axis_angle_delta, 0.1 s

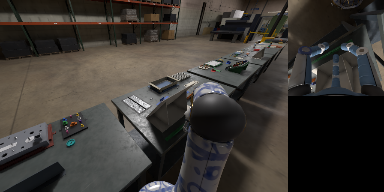R 391 -233 1039, 0 0 -100, 62 78 1, 34, tips 0 -29 147, 20 11 147, -20 11 147. Base. Head -13 34. Camera 26 131 1568, 81 -19 -56, -23 -97 0

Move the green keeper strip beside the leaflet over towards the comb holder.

position: 1.8 -0.3 -1.6; rotation: 0.00 0.00 -1.00 6.1; gripper: 2.3; thumb: 0.0 0.7 0.0; index: -0.6 -0.3 -0.2; middle: 0.6 -0.3 -0.2
